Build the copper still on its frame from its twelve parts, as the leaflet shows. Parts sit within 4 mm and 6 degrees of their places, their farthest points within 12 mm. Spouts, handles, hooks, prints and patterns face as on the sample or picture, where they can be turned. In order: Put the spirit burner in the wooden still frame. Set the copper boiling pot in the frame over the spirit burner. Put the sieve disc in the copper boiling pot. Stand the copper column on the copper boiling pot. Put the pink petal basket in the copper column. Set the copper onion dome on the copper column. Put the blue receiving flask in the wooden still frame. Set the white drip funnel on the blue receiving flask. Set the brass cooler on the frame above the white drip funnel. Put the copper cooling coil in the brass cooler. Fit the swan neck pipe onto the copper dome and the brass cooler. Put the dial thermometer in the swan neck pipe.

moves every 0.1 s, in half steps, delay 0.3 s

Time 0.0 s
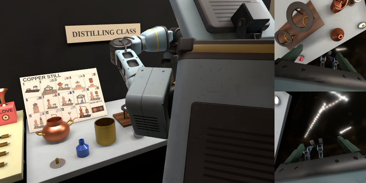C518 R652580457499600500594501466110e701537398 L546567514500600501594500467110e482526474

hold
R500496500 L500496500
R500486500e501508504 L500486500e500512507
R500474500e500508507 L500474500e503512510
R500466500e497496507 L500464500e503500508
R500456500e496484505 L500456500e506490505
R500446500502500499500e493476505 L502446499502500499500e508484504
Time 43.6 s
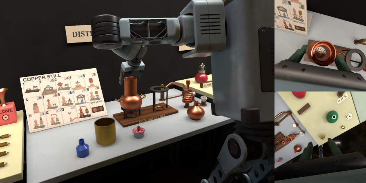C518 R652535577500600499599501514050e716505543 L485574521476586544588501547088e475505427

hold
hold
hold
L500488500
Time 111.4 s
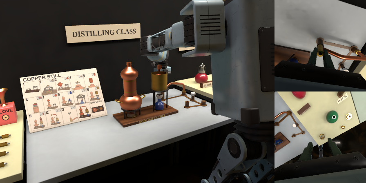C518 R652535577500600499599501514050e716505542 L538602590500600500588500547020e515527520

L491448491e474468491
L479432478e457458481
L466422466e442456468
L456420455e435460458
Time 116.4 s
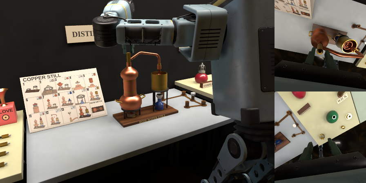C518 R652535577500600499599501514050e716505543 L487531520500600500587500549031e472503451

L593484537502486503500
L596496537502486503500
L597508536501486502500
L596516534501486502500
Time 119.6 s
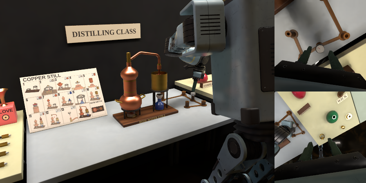C518 R652535577500600499599501514050e716505542 L590607584482598506529500596056e548530529

L500516500
L500528500
L500536500
L500532500
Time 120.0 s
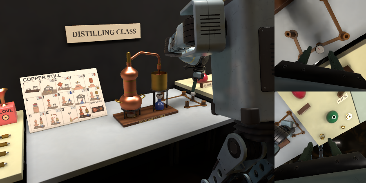C518 R652535577500600499599501514050e716505542 L589609584482598506529500596056e548531529

L498520501
L500510500
hold
L500500500
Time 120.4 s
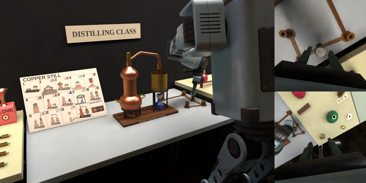C518 R652535577500600499599501514050e716505542 L589615584482598506529500596056e550534528

L500500500499500498460
L500500500499500498460
L500500500500500500460
L500500500500500500465
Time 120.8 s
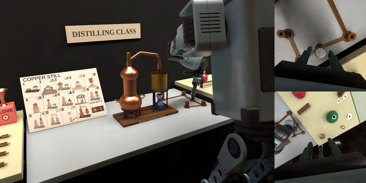C518 R652535577500600499599501514050e716505542 L589616584482598506529500596056e550535528

hold
hold
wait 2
L498488501e493486505
L498474501e487478507
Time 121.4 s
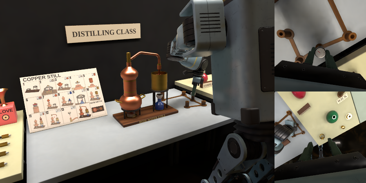C518 R652535577500600499599501514050e716505542 L589616584483598505529500596032e550535528

L497460500e483474507
L495452496
L481440491
L464430484
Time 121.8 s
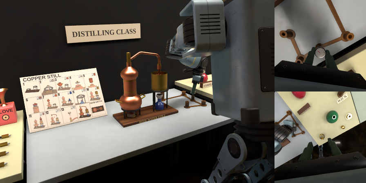C518 R652535577500600499599501514050e716505542 L589611584483598505529500596032e548531529

L450420479
L443418475e421448490
L439418473e422446484
L436420472e426450479
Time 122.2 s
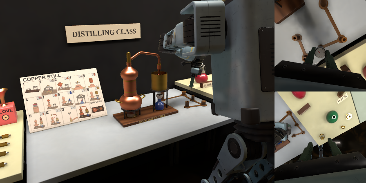C518 R652535577499600499599501514050e716505542 L582596581483598506529499596032e535523529

L434420473e429454472
L436422472e433458469
L435422471e436458465
L433424472e438460461
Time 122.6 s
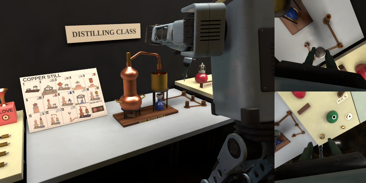C518 R652535577499600499599501514050e716505542 L568578575483598506529499596032e519512524

L433422472e441460459
L435424471e446462455
L433424469
L432424470
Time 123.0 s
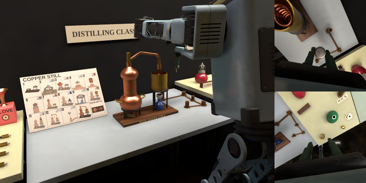C518 R652535577499600499599501514050e716505542 L554561569483598506529499596032e505502516

L432428467
L431426466
L433428465
L432430463
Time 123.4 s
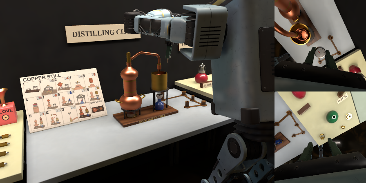C518 R652535577499600499599501514050e716505542 L539544561483598506529499596032e494496505

L430432457
L429438452e466484438
L427448446e467488433
L426456442
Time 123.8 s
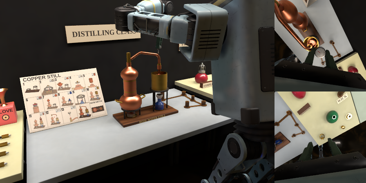C518 R652535577499600499599501514050e716505542 L524529553484598506529499596032e485492492

L424464439
L423478434
L421486431
L421496431
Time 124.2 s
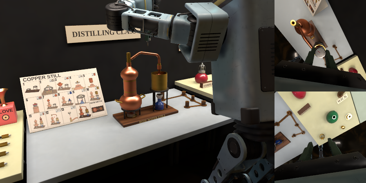C518 R652535577499600499599501514050e716505542 L508519540483598506529500596032e478491476

L429510438e481522418
L440520447
L461524466
L482526486
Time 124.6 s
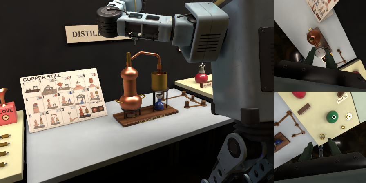C518 R652535577499600499599501514050e716505542 L491518525483598505529500596032e473497458

L495514496
hold
hold
L503506500
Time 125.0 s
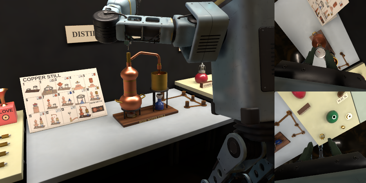C518 R652535577500600499599501514050e716505542 L486523520483598505529500596032e472500451

L503514500
L501522502
L500524500
L500524500
L500522500
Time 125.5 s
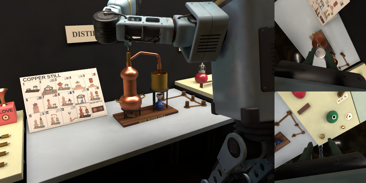C518 R652535577500600499599501514050e716505542 L486525520483598505529500596032e472501451

L500522500
L500520500
L500516500
L500514500
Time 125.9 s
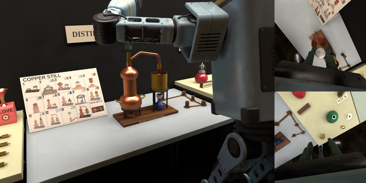C518 R652535577499600499599501514050e716505542 L486530520483598505529500596032e472502449

hold
hold
L500516500
hold
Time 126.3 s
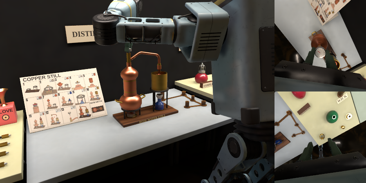C518 R652535576499600499599501514050e716505542 L486531520483598506529500596032e472502449

L500514500
L500510500
L500506500
hold
L501506502499500498518
hold
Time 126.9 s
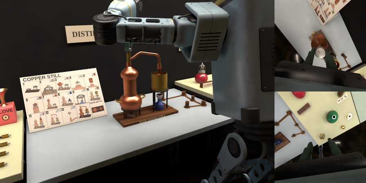C518 R652535577500600499599501514050e716505542 L486531520483598505529500596032e472502449

L500502500
hold
hold
hold
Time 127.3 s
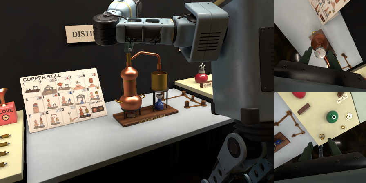C518 R652535577500600499599501514050e716505542 L486532520483599505529500596050e472502449

hold
L498488501500500500540
L498474501503500500540
L499460498508502497540
L494452492511504495537
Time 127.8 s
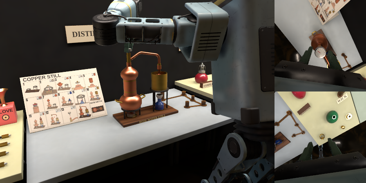C518 R652535577500600499599501514050e716505542 L486532520483599505529500596052e472502449

L480460472514502495500
L466476453514502495500e501526440
L456490435513502493500e505542425
L449498426513502493500e512550417
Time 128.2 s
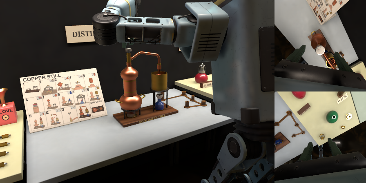C518 R652535577499600499599501514050e716505542 L485522519486598511531493595109e472503445

L447500422514502495500e520548412
L447500422514504495500e529532410
L449502428514502495500e531518416
L456502438511502495500e530508429
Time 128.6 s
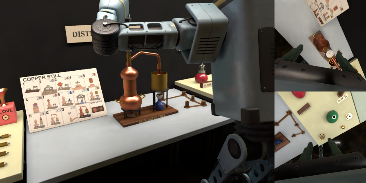C518 R652535577500600499599501514050e716505543 L475521504491597522531482593110e475512427

L469498456508502497500e525500445
L481502474504500499500e515498472
L492498489e508498484
L498500497500500500500e502498496
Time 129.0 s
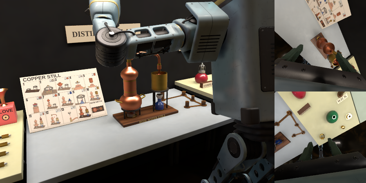C518 R652535577499600500599501514050e716505542 L465521489495595531532472590110e481515411

hold
hold
hold
hold
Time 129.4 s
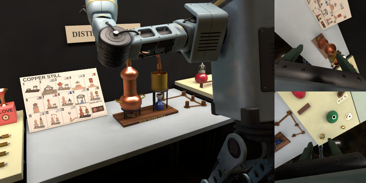C518 R652535577500600499599501514050e716505543 L463521487495594532533471590110e482515410

hold
hold
hold
hold
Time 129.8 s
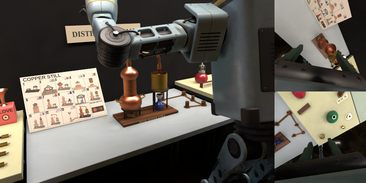C518 R652535577500600499599501514050e716505543 L463521487495594532533471590110e482515410

hold
hold
hold
hold
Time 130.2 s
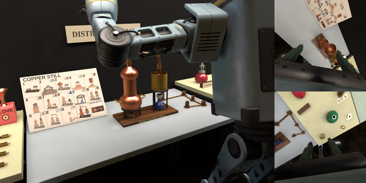C518 R652535577500600499599501514050e716505543 L463521487495594532533471590110e482515410

hold
hold
hold
hold
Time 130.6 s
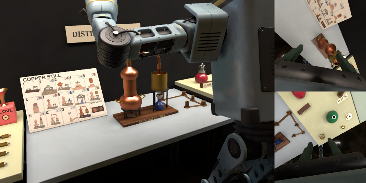C518 R652535577500600499599501514050e716505543 L463521487495594532533471590110e482515410

done
